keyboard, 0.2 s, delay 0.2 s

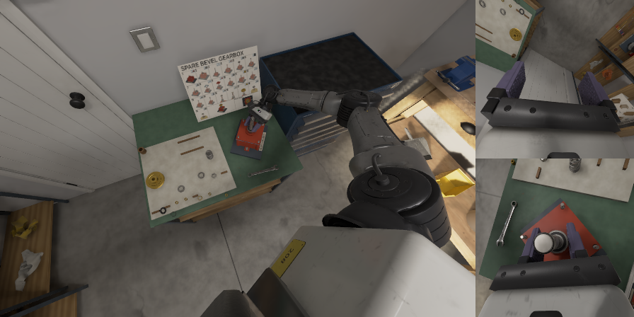R 65 666 439, -52 68 -52, -71 -1 71, 40. L -510 195 -105, 0 100 0, -71 0 -71, 94. Base. Head -45 68. Camera 1628, 0 93 37, 100 0 0

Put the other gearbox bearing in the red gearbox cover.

R> f7 l1 x10
